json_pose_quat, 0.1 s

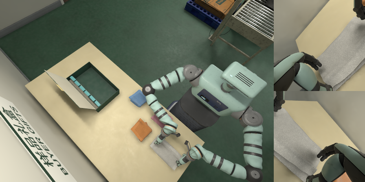R 479 -72 57, -17 0 -98, 98 0 -17, 51, tips 12 8 104, 18 71 105, 3 71 105. L 478 123 56, -18 0 -98, -98 0 18, 51, tips 12 -7 105, 18 -71 106, 3 -71 105. Base. Camera 766 -162 1257, -34 -23 -91, -69 72 7
{"right": {"position": [0.479, -0.072, 0.057], "rotation": [0.060, -0.703, -0.706, 0.062], "gripper": 0.051, "thumb": [0.012, 0.008, 0.104], "index": [0.018, 0.071, 0.105], "middle": [0.003, 0.071, 0.105]}, "left": {"position": [0.478, 0.123, 0.056], "rotation": [0.062, 0.704, -0.705, -0.064], "gripper": 0.051, "thumb": [0.012, -0.007, 0.105], "index": [0.018, -0.071, 0.106], "middle": [0.003, -0.071, 0.105]}, "base": [0.000, 0.000, 0.000]}

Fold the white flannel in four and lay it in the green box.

{"right": {"rotation": [0.060, -0.699, -0.710, 0.063], "gripper": 0.052, "thumb": [0.013, 0.008, 0.104]}, "left": {"position": [0.479, 0.123, 0.056], "rotation": [0.062, 0.699, -0.710, -0.063], "gripper": 0.052, "index": [0.018, -0.072, 0.105], "middle": [0.003, -0.072, 0.105]}}
